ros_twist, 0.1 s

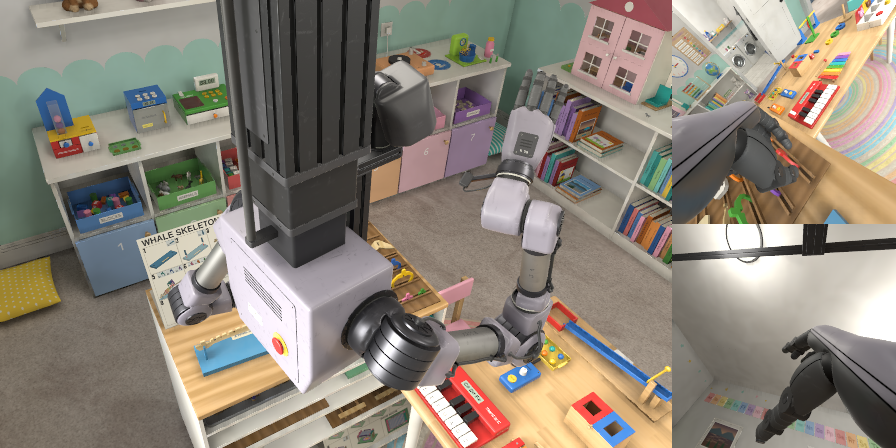R 461 -76 909, 87 49 4, -3 -3 100, 96, tips 15 -12 123, 26 105 124, 5 106 125, -16 106 122, -40 102 103. L 291 281 130, 1 0 -100, -84 55 0, 13, tips 15 -26 124, 22 -65 125, 5 -43 74, -11 -40 66, -27 -37 60. Base. Camera -400 -594 1388, 48 60 -64, 79 -61 2

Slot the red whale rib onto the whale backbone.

right_twist: {linear: {x: 0.000, y: 0.000, z: 0.000}, angular: {x: 0.00, y: 0.00, z: 0.00}}
right_gripper: {position: 0.096}
right_thumb: {thumb_x: 0.000, thumb_y: 0.000, thumb_z: 0.000}
right_index: {index_x: 0.000, index_y: 0.000, index_z: 0.000}
right_middle: {middle_x: 0.000, middle_y: 0.000, middle_z: 0.000}
right_ring: {ring_x: 0.000, ring_y: 0.000, ring_z: 0.000}
right_little: {little_x: 0.000, little_y: 0.000, little_z: 0.000}
left_twist: {linear: {x: 0.070, y: 0.010, z: -0.018}, angular: {x: 0.02, y: 0.00, z: 0.72}}
left_gripper: {position: 0.009}
left_thumb: {thumb_x: -0.010, thumb_y: 0.062, thumb_z: 0.012}
left_index: {index_x: 0.002, index_y: -0.089, index_z: 0.016}
left_middle: {middle_x: 0.000, middle_y: -0.004, middle_z: 0.018}
left_ring: {ring_x: 0.001, ring_y: -0.006, ring_z: 0.018}
left_little: {little_x: 0.000, little_y: 0.000, little_z: 0.018}
cmd_vel: {linear: {x: 0.000, y: 0.000}, angular: {z: 0.00}}
